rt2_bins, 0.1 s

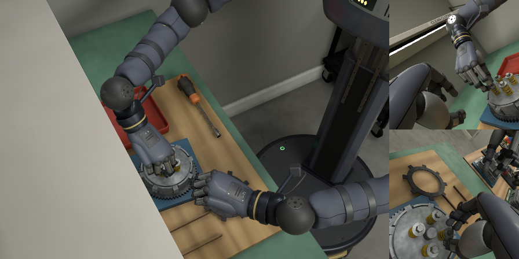R 589 -231 115, 0 0 -100, 10 100 0, 16, tips 15 31 125, 24 62 126, 6 63 126, -10 40 65, -22 38 59. L 612 -91 181, 15 -60 -79, -19 76 -62, 13, tips 15 -27 124, 15 -66 125, 7 -43 74, -10 -40 66, -21 -39 60. Base. Camera 999 203 1117, -44 -36 -82, -63 78 0

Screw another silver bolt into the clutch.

0 128 128 127 128 128 153 242 128 129 128 128 127 128 128 126 128 128 128 128 128 128 128 128 128 128 128 128 128 221 128 128 128 128 128 128 128 128 128 128 128 128 128 128 128 128 128 128
